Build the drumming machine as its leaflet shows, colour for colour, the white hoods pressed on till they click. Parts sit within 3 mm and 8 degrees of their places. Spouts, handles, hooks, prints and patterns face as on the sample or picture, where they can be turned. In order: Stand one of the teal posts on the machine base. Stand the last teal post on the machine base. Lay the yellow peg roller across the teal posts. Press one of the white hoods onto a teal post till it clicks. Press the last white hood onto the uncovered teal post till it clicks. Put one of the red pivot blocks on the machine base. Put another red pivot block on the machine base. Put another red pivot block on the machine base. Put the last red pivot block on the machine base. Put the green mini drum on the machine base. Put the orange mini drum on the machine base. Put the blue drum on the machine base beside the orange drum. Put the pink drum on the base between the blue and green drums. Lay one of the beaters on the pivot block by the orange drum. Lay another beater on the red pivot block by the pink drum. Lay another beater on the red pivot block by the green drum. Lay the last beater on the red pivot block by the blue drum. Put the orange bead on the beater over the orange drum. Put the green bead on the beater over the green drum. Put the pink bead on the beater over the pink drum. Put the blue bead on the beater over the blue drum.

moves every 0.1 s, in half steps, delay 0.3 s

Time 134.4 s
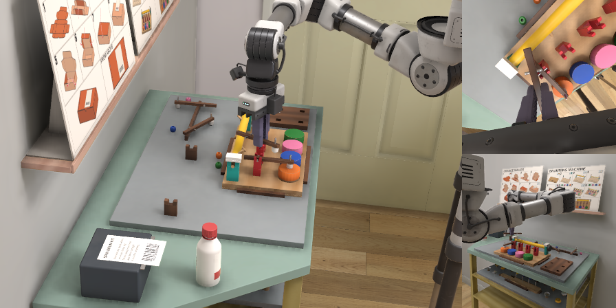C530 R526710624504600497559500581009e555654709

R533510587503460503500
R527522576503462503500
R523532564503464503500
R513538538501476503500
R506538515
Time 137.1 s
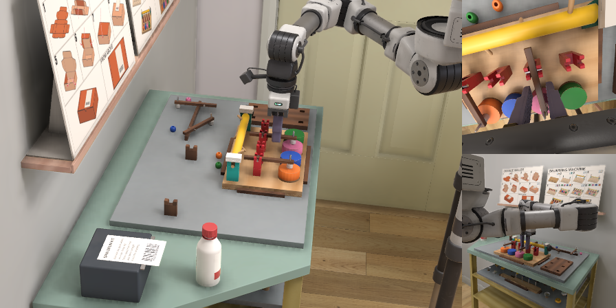C530 R537721653500600500514500599024e579665733

R471484518500538500500
R468492521500538500500
R467494523500538500500
R469496524500540500500
R469496524500540500500
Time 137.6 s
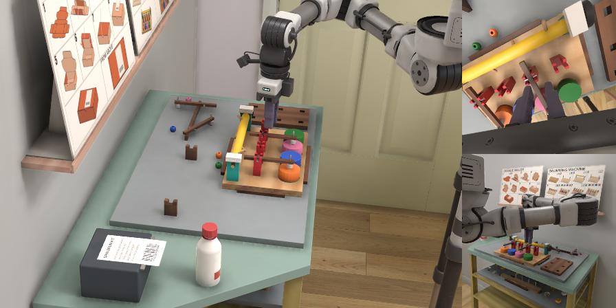C530 R532715656501600500538500593021e580661733

R467496523500538500500
R467496523500538500500
R468498521499538502500
R467500523499540502500
R467500523500540500500
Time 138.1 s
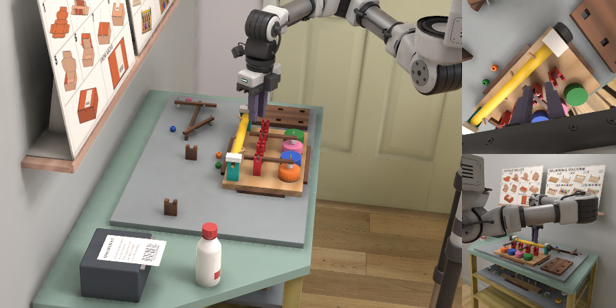C530 R523714662501600500566500575021e580659733

R467500523500540500500
R467498523500538500500
R467498523500538500500
R467500523500538500500
R468502521500540500500
